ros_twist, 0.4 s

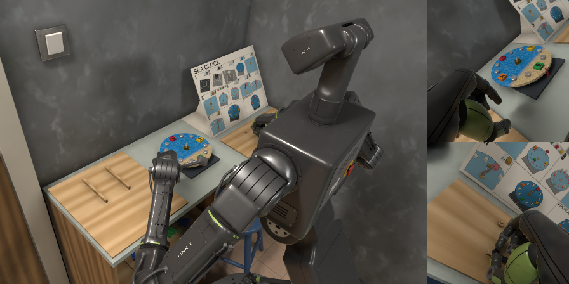R 349 -392 21, 7 0 -100, 100 -7 7, 2, tips 18 33 107, 19 56 108, 7 43 72, -10 40 63, -21 39 57. L 386 80 100, 6 -34 -94, -82 52 -25, 15, tips 15 -26 124, 15 -68 125, 6 -43 74, -10 -41 66, -22 -39 60. Base. Camera -164 679 864, 45 -65 -61, -77 -63 9

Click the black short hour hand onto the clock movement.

right_twist: {linear: {x: 0.029, y: 0.059, z: 0.109}, angular: {x: -0.02, y: 0.00, z: 0.49}}
right_gripper: {position: 0.000}
right_thumb: {thumb_x: 0.000, thumb_y: 0.000, thumb_z: 0.000}
right_index: {index_x: 0.000, index_y: 0.000, index_z: 0.000}
right_middle: {middle_x: 0.000, middle_y: 0.000, middle_z: -0.007}
right_ring: {ring_x: 0.000, ring_y: 0.002, ring_z: -0.005}
right_little: {little_x: -0.001, little_y: 0.003, little_z: -0.005}
left_twist: {linear: {x: 0.000, y: 0.000, z: 0.000}, angular: {x: 0.00, y: 0.00, z: 0.00}}
left_gripper: {position: 0.014}
left_thumb: {thumb_x: 0.000, thumb_y: 0.000, thumb_z: 0.000}
left_index: {index_x: 0.000, index_y: 0.000, index_z: 0.000}
left_middle: {middle_x: 0.000, middle_y: 0.000, middle_z: 0.000}
left_ring: {ring_x: 0.000, ring_y: 0.000, ring_z: 0.000}
left_little: {little_x: 0.000, little_y: 0.000, little_z: 0.000}
cmd_vel: {linear: {x: 0.000, y: 0.000}, angular: {z: 0.000}}
